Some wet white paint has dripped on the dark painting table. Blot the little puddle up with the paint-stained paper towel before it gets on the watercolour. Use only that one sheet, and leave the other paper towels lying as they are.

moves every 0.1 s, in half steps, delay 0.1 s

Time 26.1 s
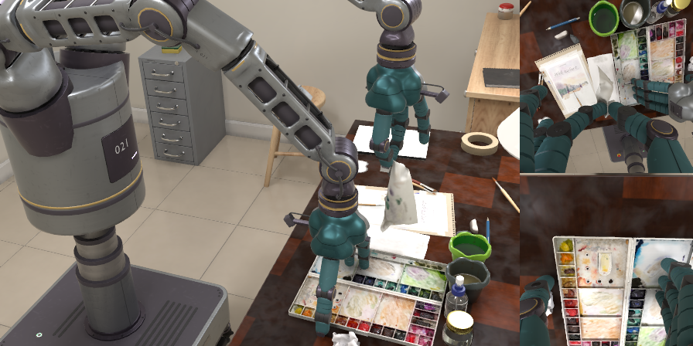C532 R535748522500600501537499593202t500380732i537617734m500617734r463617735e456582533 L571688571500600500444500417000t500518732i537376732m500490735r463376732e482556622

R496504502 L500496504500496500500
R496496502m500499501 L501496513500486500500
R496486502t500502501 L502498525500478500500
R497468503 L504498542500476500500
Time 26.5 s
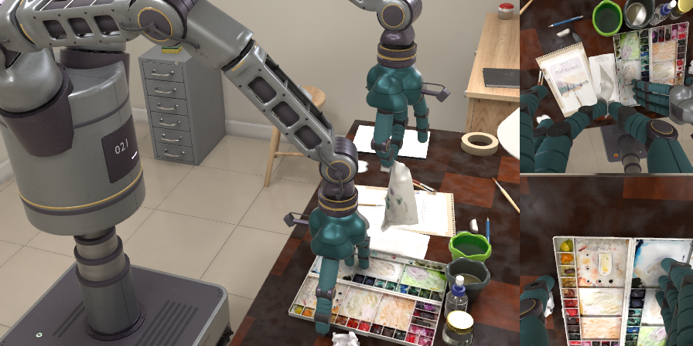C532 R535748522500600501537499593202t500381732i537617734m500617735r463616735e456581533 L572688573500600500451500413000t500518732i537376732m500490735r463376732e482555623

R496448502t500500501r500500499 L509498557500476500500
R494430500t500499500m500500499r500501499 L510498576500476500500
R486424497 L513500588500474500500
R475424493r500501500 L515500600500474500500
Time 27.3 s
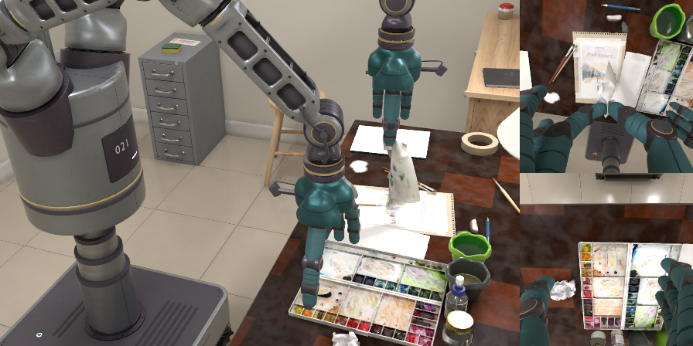C532 R525723519501600499537500593202t500381732i537617734m500617734r463617734e445556531 L578690606500600500484500401000t500518732i537376732m500490735r463376732e484547638

R444450480 L516500602502474499500
R452458483 L516500602502476499500
R462466486 L516500602502476499500
R475476491 L516502602500476500500
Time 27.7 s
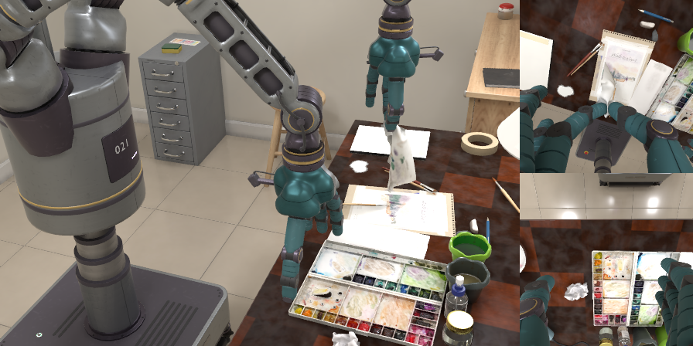C532 R517716516501600500537500593202t500381732i537617734m500617735r463617734e439548528 L581690624500600500500500400000t500518732i537376732m500490735r463376732e486546644

R485484495 L515502600500474500500
L516502595502476499500
R496496500 L514502585502476499500
L512500571502476499500
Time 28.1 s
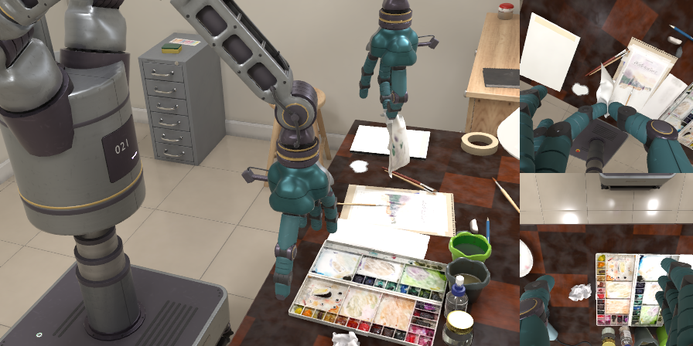C532 R514713515500600500537500593202t500381732i537617734m500617735r463617734e437545527 L585692645500600500519500402000t500518732i537376732m500490735r463376732e489546654

R497498499 L508498555502474499500
L505496537502476499500
L501498523502480499500
L499496509502488499500
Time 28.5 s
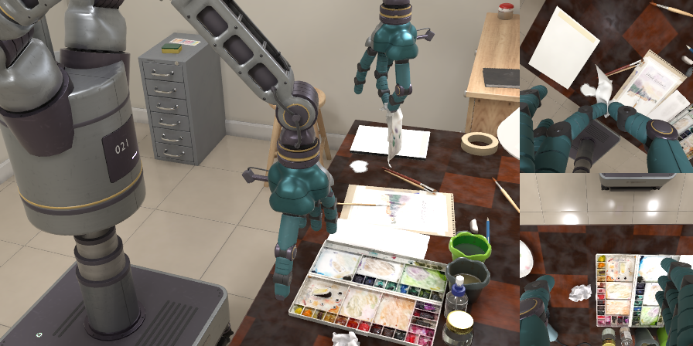C532 R514714515500600500537500593202t500381732i537617734m500617735r463617734e437545527 L587692654500600499534500406000t500518732i537376732m500490735r463376732e490547657

hold
hold
L496496500
hold
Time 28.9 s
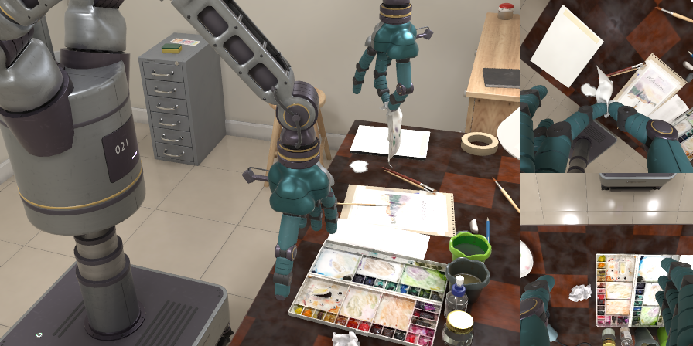C532 R514714515500600500537500593202t500381732i537617734m500617735r463617734e437546527 L587692654500600500537500407000t500518732i537376732m500490735r463376732e490547657

hold
hold
hold
R497498499 L497496499
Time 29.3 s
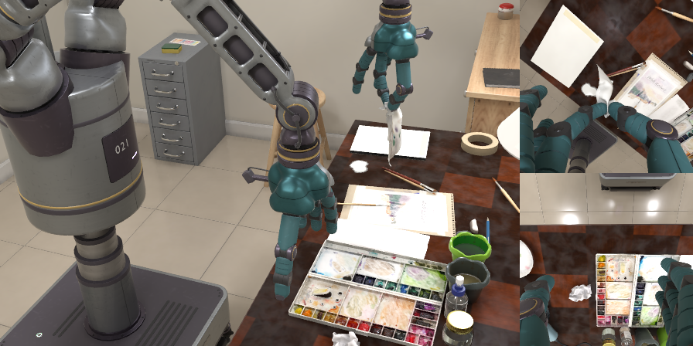C532 R514714515500600500537500593202t500381732i537617734m500617735r463617734e437546527 L587692654500600500537500407000t500518732i537376732m500490735r463376732e490547656

hold
hold
R497496499
hold
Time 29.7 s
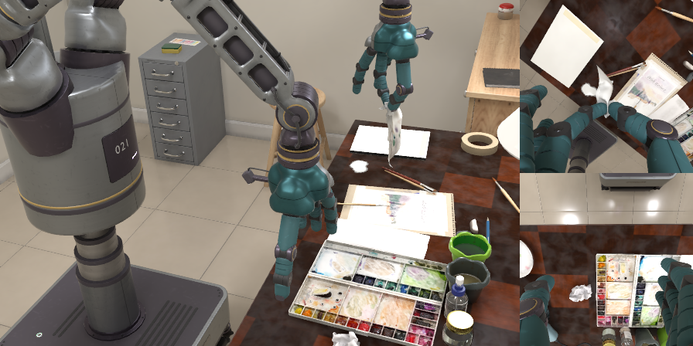C532 R514714514500600500537500593202t500381732i537617734m500617735r463617734e437546527 L587692654500600500537500407000t500518732i537376732m500490735r463376732e490547656

hold
L494504500
L487512501
L482528503
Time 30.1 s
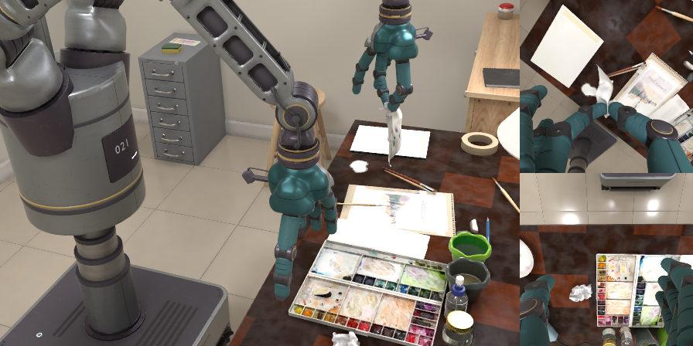C532 R514714514500600500537500593202t500381732i537617734m500617735r463617734e437546527 L586693654500600500537500407000t500518732i537376732m500490735r463376732e490547656

L476538505
L468552507
L463560509
L458562513
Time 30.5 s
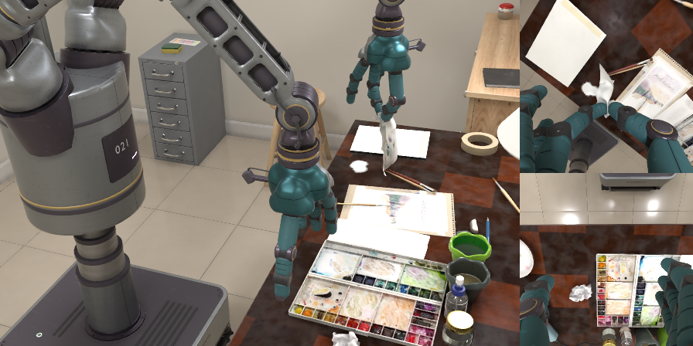C532 R514714514500600500537500593202t500381732i537617734m500617735r463617734e437546527 L581702655500600500537500407000t500518732i537376732m500490735r463376732e490548656

L454560519e510514513
L452556524499502498500e510512518
L449554530499504498500
L449548530500512500500
